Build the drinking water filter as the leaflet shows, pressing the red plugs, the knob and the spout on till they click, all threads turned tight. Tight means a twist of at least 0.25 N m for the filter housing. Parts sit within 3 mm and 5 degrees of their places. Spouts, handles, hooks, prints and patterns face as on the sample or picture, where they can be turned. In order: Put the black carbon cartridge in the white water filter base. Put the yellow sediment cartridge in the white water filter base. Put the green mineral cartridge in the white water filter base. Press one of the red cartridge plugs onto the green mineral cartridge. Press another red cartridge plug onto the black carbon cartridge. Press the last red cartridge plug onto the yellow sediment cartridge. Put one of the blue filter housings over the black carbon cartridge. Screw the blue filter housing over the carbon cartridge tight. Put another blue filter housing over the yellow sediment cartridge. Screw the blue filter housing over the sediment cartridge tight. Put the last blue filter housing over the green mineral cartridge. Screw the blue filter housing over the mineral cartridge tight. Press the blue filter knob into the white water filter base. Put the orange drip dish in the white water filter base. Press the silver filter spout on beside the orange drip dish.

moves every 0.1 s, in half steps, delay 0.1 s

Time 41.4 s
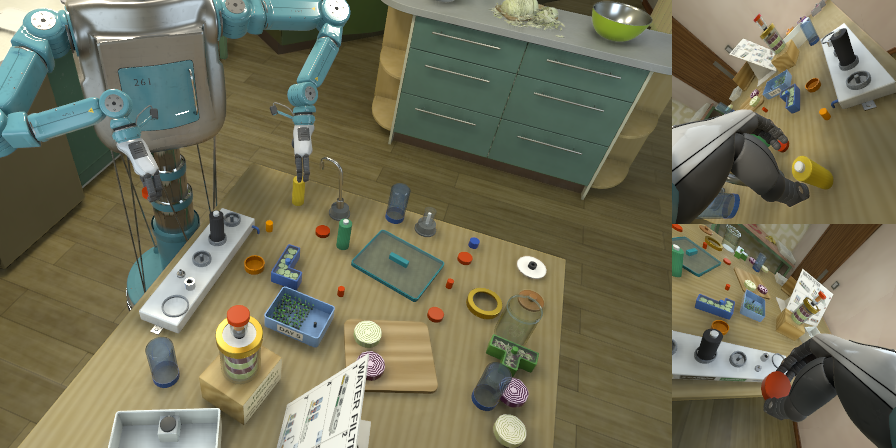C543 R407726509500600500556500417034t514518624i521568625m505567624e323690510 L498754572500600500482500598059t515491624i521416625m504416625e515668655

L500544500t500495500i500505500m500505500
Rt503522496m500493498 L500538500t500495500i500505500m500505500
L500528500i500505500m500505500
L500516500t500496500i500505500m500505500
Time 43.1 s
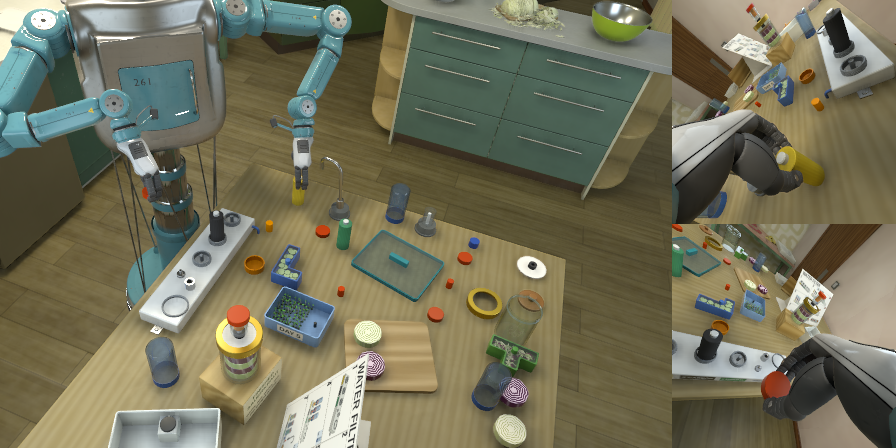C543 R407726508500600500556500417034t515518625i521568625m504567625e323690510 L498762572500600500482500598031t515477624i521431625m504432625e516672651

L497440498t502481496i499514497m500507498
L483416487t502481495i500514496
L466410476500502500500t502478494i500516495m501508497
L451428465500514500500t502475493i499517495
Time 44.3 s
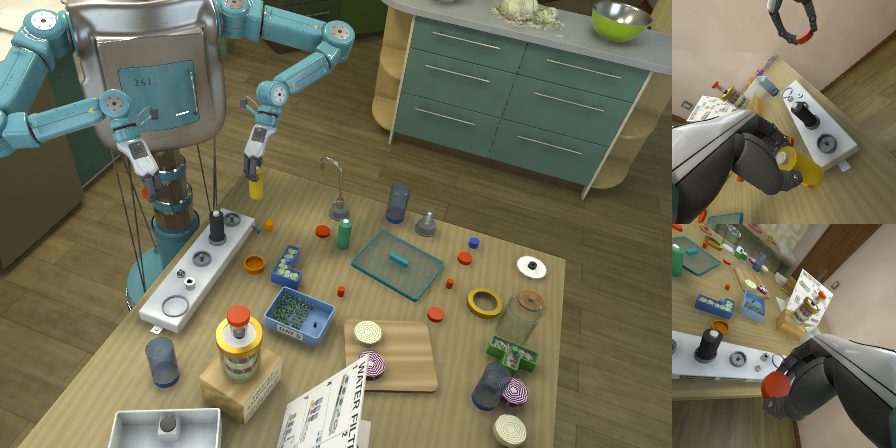C543 R407726508500600500556500417034t515518625i521568625m504567625e323690509 L465738547500600500527499596029t515477624i522432625m504432625e519674627

L439510455499532502500
L448522462499526502500
L459530471500518500500
L477522484t503475492
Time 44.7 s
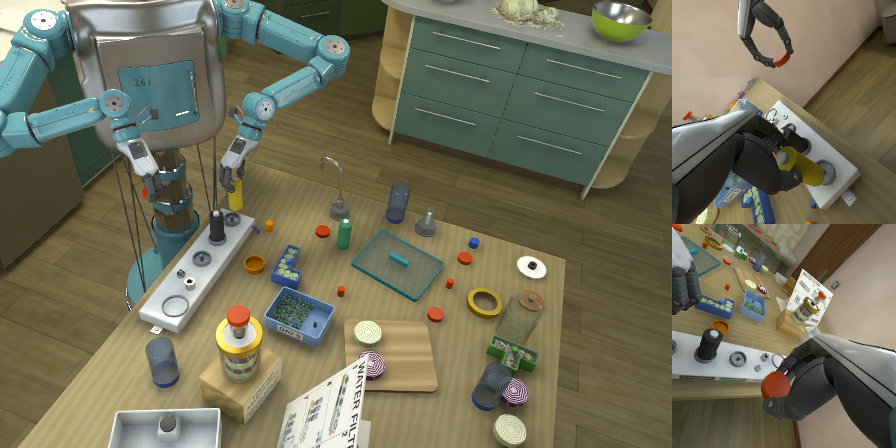C543 R407726508500600500556500417034t515518625i521568625m504567625e323690509 L451742538500600501548500588029t515477624i522432625m504432625e515679608

L494508495498502499500
hold
hold
hold
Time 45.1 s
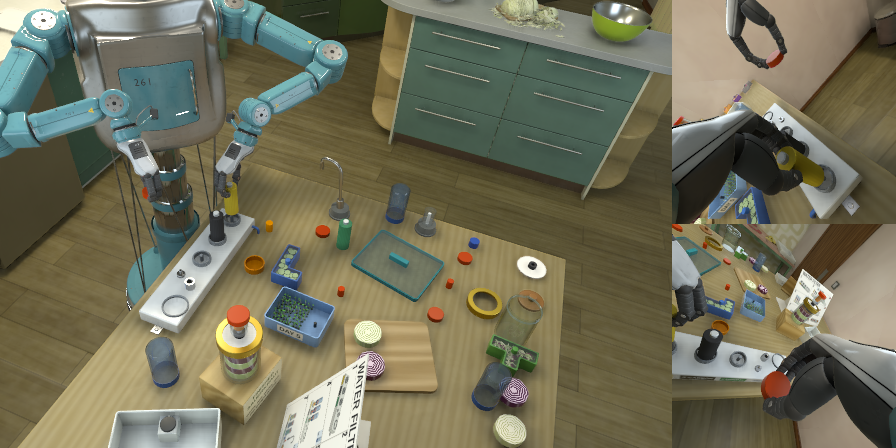C543 R407726509500600500556500417034t515518625i521568625m504567625e323690509 L451744537500600500549500587029t515477624i522432625m504432625e514680607

hold
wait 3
L501512498500500503500t505464487i498525491m500512496
L503524500502500507500t505462485i498527490m500513495
L502528501t505460484i498528489m500515495
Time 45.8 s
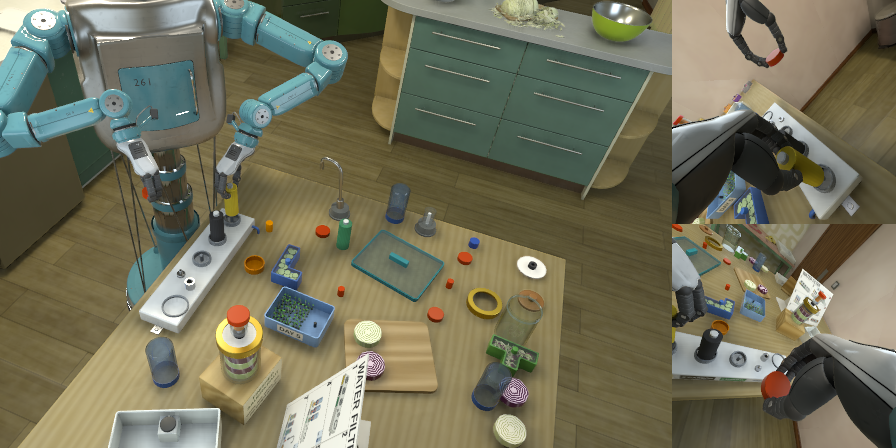C543 R407726508500600500556500417034t515518625i521568625m504567625e323690509 L451746537498600501549500587029t516477624i521432625m504433625e514681607

L500524500t505460483m501514495
L498522499t505459483
L500522500t503459483
L502518501
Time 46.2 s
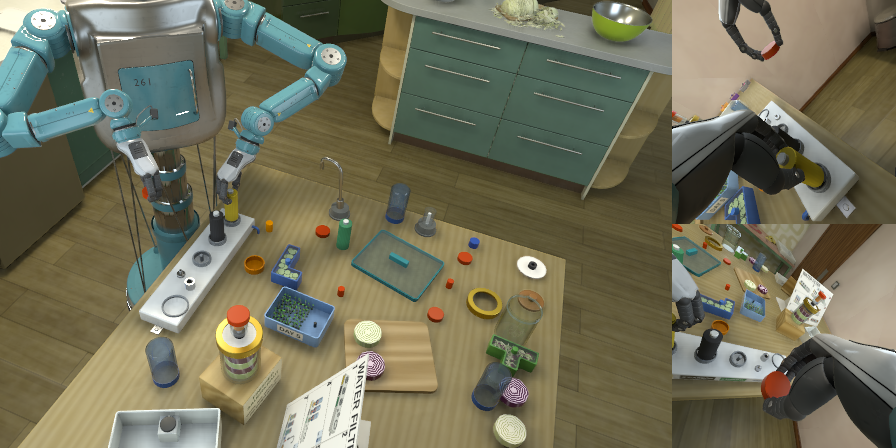C543 R407726509500600500556500417034t515518625i521568625m504567625e323690509 L451750537497600501549501587028t519477624i516432625m503434625e514683607

hold
Lt500459483
hold
hold
L500514503t499459483i504529489
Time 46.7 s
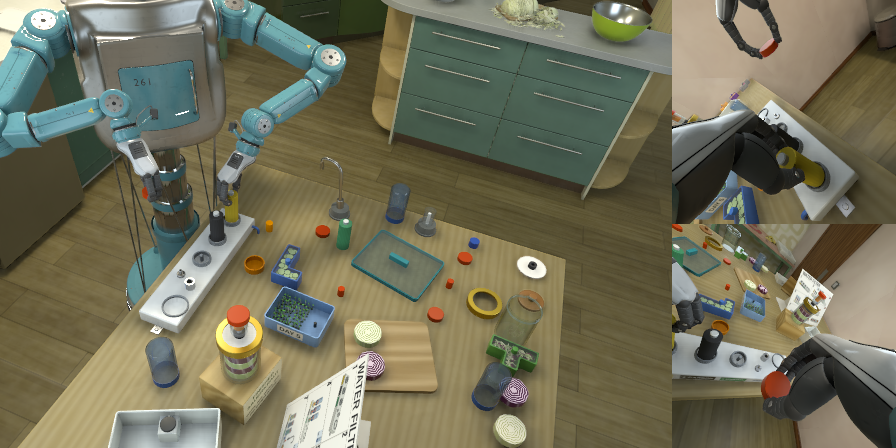C543 R407726509500600500556500417034t515518625i521568625m504567625e323690510 L451751537497600501549501587028t518477624i516432625m503434625e513684607

L500522503
L500526503e497506498
L499524502t507460483i489522491
L502524501t514461484i488518492m500515494
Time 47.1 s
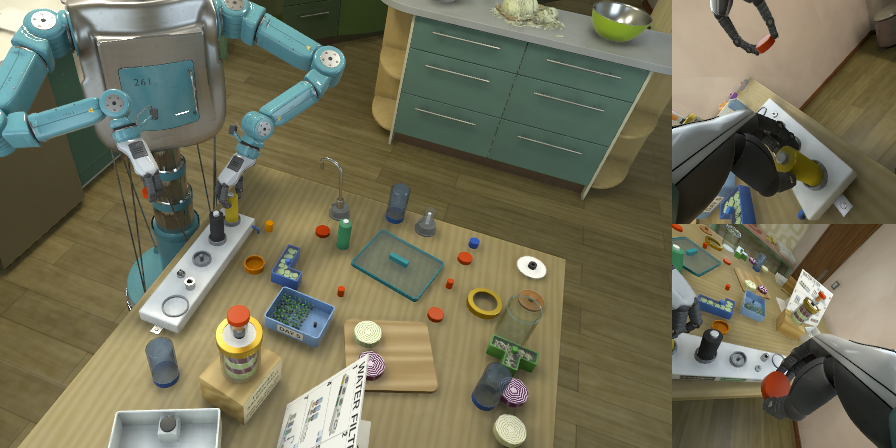C543 R407726509500600500556500417034t515518625i521568625m504567625e323690510 L451754537497600500549501587024t504475623i531439624m505432625e513685607

L503526502500500500500
L506528502t515461485i492521491m500515495
hold
hold
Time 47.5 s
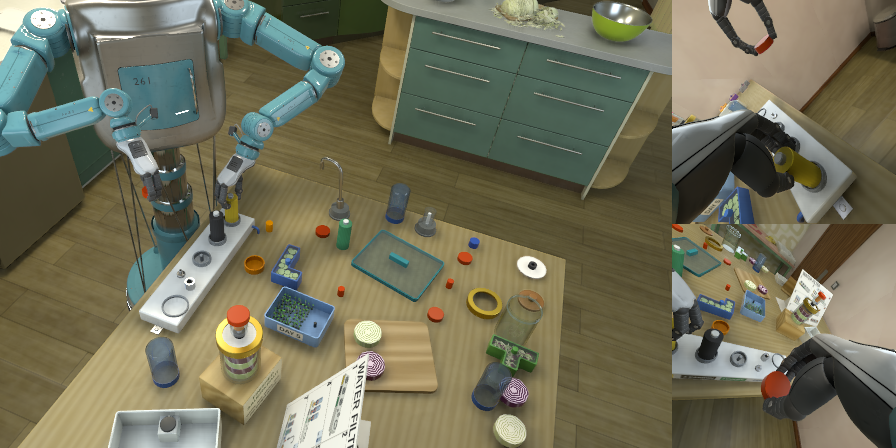C543 R406726509500600500556500417034t515518625i521568625m504567625e323690510 L450754537497600499550502587025t503475622i525436625m503432625e513685607

hold
L507514501t512470491i496518493m502511496
L507504501t504489498i498506498m501504499
L508502499t500501500i500501500m500501500
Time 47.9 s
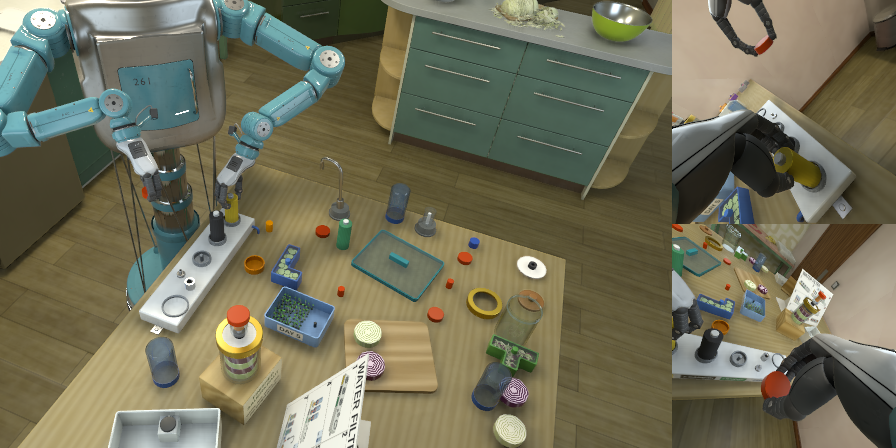C543 R406726509500600500556500417034t515518625i521568625m504567625e323690510 L450754537497600500550501587027t503475623i525435625m502431625e513685607

L506504499t499502500i500499500m500499500
Lt500502500m500499500
Lt500502500i500498500m500498500
Lt502505500i499495500m501495500
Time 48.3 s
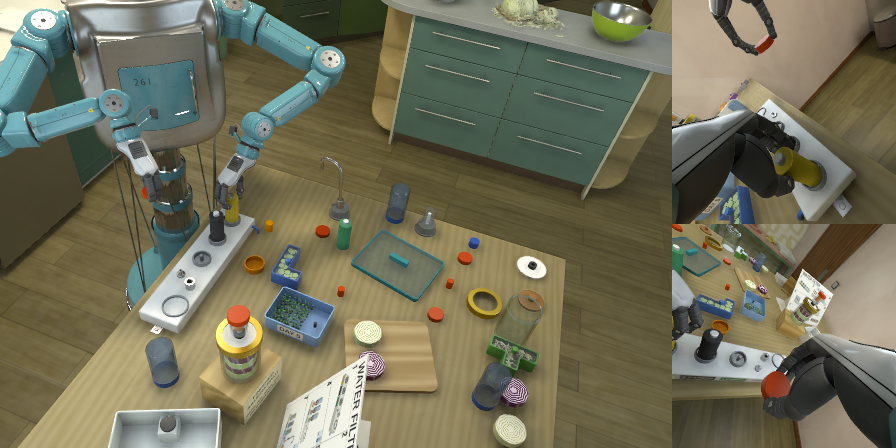C543 R406726509500600500556500417034t515518625i521568625m504567625e323690510 L451754537497600500549501587031t502478623i526433625m502429626e513685607

L503498500t507509501i499488500m501489499
L502472501t509509501i497484499
L504446498t509505501i497490500m501495500
L526436495i497497500
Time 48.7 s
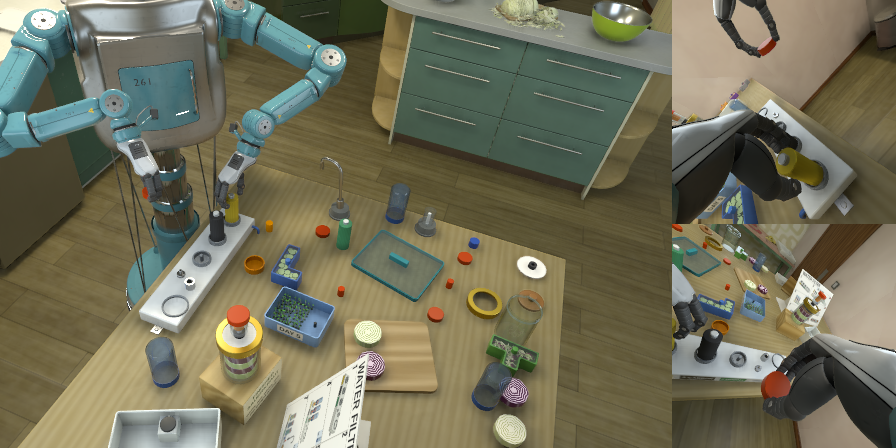C543 R407726509500600500556500417034t515518625i521568625m504567625e323690510 L451749537497600500549501587053t511487624i523418625m503419625e514682608

L553442493500498500500t503500501
L569462493500486500500i499502500
L576484490500472500500t501500500
L587498486501466498500t501500500
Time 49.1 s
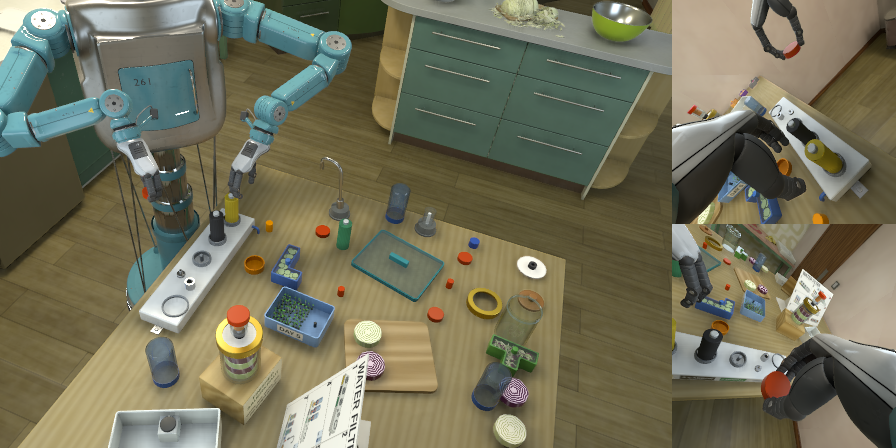C543 R407726509500600500556500417034t515518625i521568625m504567625e323690510 L465740535497600500540501592052t514487624i521419625m504419625e517676615

L597504486501466498500e508486529
L602506486501468498500
L604506487500470500500
L604506487500470500500
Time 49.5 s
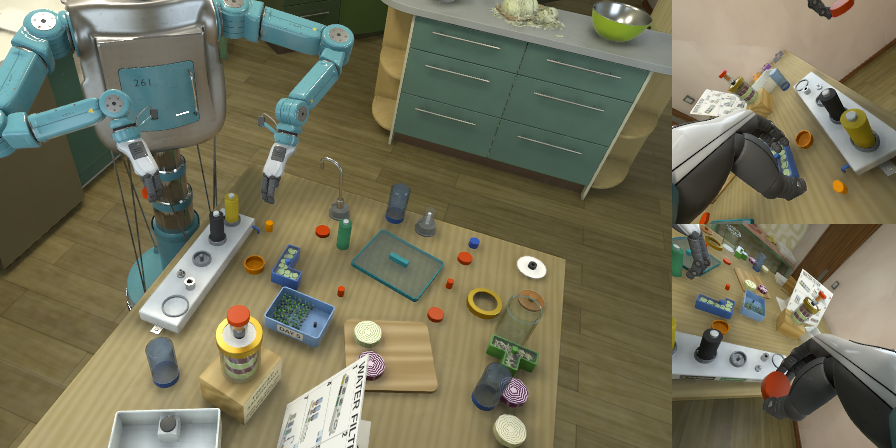C543 R407726508500600500556500417034t515518625i521568625m504567625e323690509 L486741533498600500517500599052t515487624i521420625m504419625e519674621

L604508487501470498500
R500500500 L602508486500470497500
L601508487500470497500
L601508487501468498500
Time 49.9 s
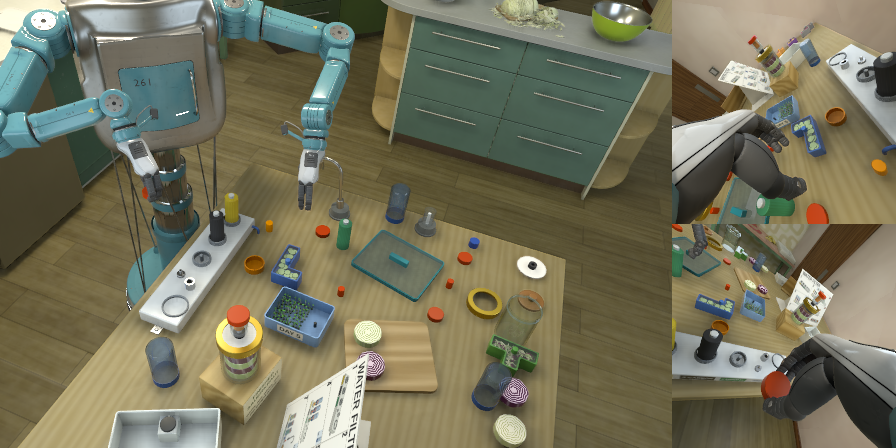C543 R407726508500600500556500417034t515518625i521568625m504567625e323690509 L508743530498600500495500600052t515487624i521420625m504419625e519674623

L595510488501468498500
L585516488500468497500e498500483
L576520490500472497500
L560526491500478497500
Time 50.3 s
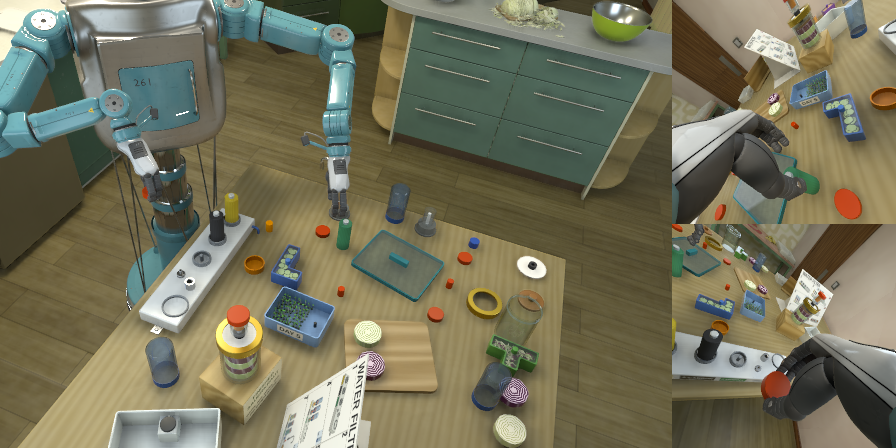C543 R407726509500600500556500417034t515518625i521568625m504567625e323690509 L527746527499600500472500596052t515487624i521420625m504419625e518674619

L545534494501484498500
L524524496500492500500
L508508499
hold
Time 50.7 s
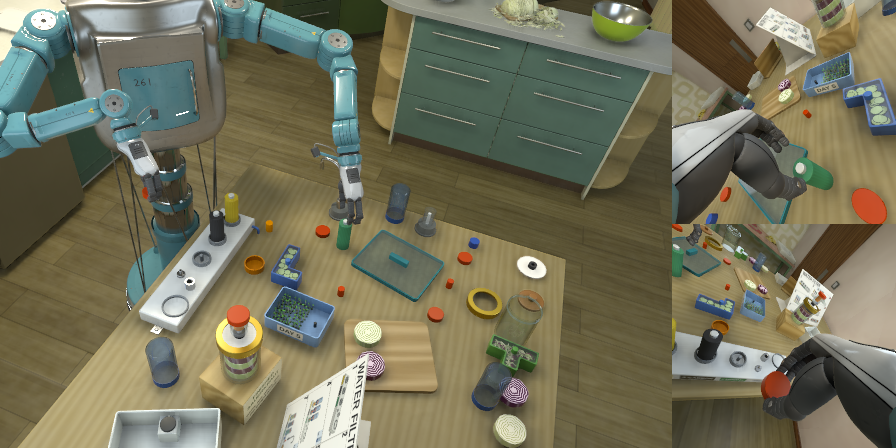C543 R407726508500600500556500417034t515518625i521568625m504567625e323690509 L533750527499600500465499594052t515487624i521420625m504419625e518676617

hold
hold
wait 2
L500520503498500499500t500501500i500499500m501499500
L500538503
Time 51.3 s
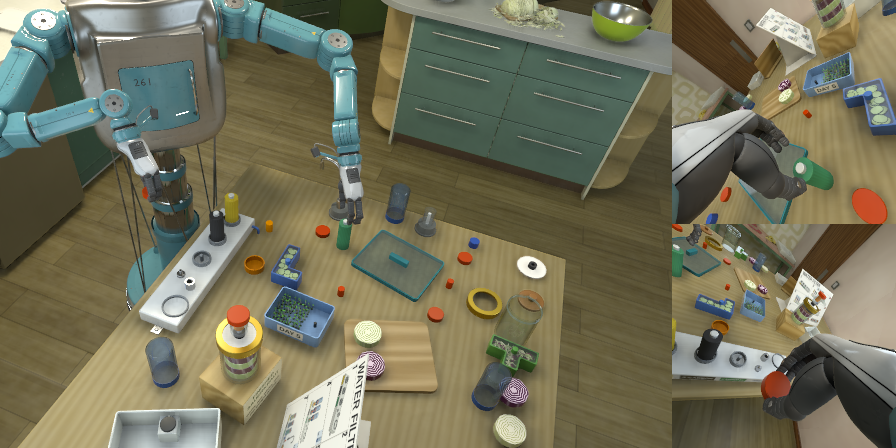C543 R407726509500600500556500417034t515518625i521568625m504567625e323690509 L533751527499600500466500594052t515487624i521420625m504419625e518677617

L500546503
L500544500
L502536501
L500528500
